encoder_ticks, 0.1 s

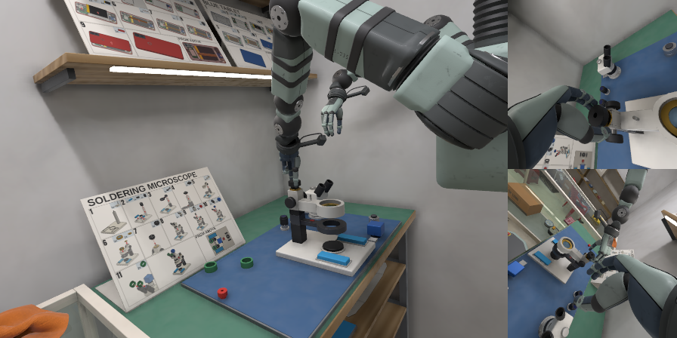R joints 155 38 14 97 6 -60 -93, 471 -237 344, -1 0 -100, 9 100 0, 42, tips 13 12 104, 20 67 105, 6 67 105, -8 34 55. L joints 133 6 35 104 6 -5 -41, 504 -20 222, -1 0 -100, -62 79 1, 43, tips 13 -12 105, 20 -67 105, 6 -67 106, -8 -34 55. Torso joints 780. Base. Camera 41 677 420, 65 -74 -18, -76 -65 -11
3807,2479,2206,3150,2113,1364,991,42,13,12,104,20,67,105,6,67,105,-8,34,55,3560,2117,2442,3227,2122,1987,1585,43,13,-12,105,20,-67,105,6,-67,106,-8,-34,55,780,0,0,2048

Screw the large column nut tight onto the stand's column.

3807,2479,2205,3150,2112,1364,991,42,13,12,104,20,67,105,6,67,105,-8,34,55,3595,2035,2495,3267,2316,2099,1943,43,13,-12,105,20,-67,105,6,-67,106,-9,-34,54,780,0,0,2048
